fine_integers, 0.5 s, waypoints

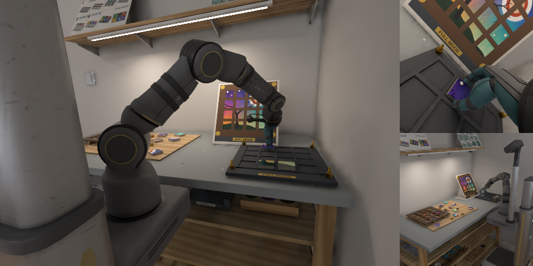R 518 -301 32, 0 0 -100, 100 1 0, 43, tips 13 11 104, 18 67 105, 3 67 105. Base. Camera -298 -327 273, 91 36 -22, 35 -93 -6
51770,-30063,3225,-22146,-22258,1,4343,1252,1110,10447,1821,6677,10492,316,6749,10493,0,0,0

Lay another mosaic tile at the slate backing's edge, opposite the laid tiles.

51797,-30017,3259,-22143,-22262,-5,4971,1248,790,10457,1824,7031,10502,313,7053,10458,1,3,0
